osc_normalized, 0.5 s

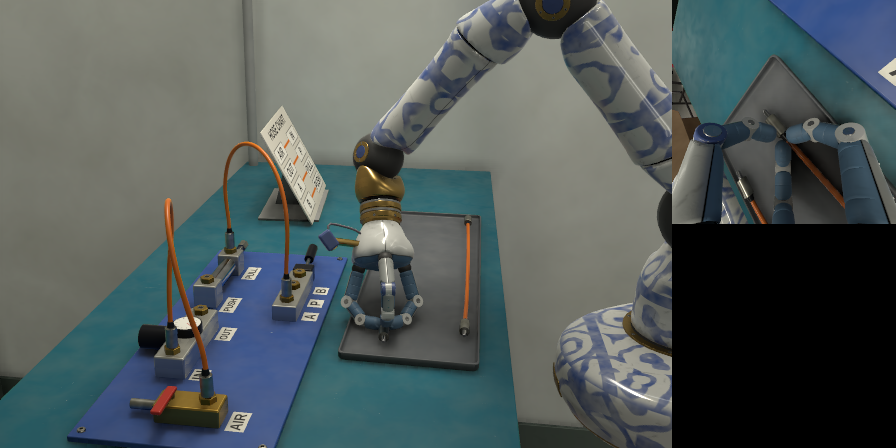R 464 60 10, -11 58 -81, 16 -79 -59, 11, tips 0 -18 132, 12 5 132, -9 4 132. Base. Camera 385 995 497, 15 -93 -34, -99 -15 0

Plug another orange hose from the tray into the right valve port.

[0.001, -0.002, 0.222, 0.000, 0.000, 0.000, 1.00, 0.000, 0.035, -0.020, -0.050, -0.030, -0.025, 0.031, -0.017, -0.029, 0.000, 0.000, 0.000]
